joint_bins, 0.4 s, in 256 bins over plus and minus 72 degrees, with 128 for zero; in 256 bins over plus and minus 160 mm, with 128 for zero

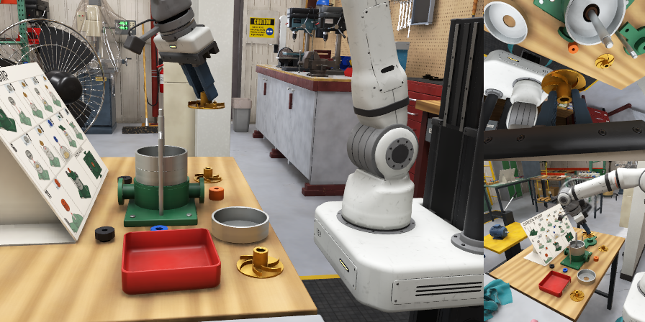R joints -11 9 98 -13 99 -24, 451 21 232, -40 -29 -87, 59 -81 0, 21. Torso joints 370. Camera 516 869 319, -16 -96 -25, -99 15 3

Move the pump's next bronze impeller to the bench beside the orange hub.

118 118 149 120 113 114 1 128
